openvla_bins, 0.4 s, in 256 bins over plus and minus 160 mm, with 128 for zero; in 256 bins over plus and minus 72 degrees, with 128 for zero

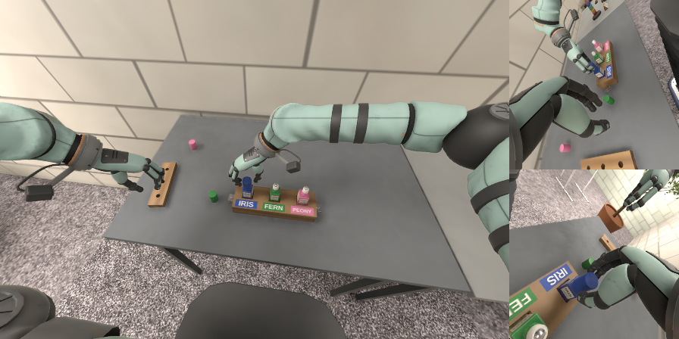R -19 31 512, 2 61 79, -100 9 -4, 32, tips 12 17 104, 20 62 105, 5 62 105. L -243 38 423, 1 62 78, -93 29 -22, 23, tips 12 -22 104, 20 -57 105, 5 -57 105. Base. Head 8 45. Camera 525, -1 -62 -78

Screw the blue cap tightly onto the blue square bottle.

128 127 127 127 100 93 70 129 132 128 128 125 128 129 124 128 127 128 128 128 128 128 75 128 128 128 128 128 128 128 128 128 128 128 128 128 128
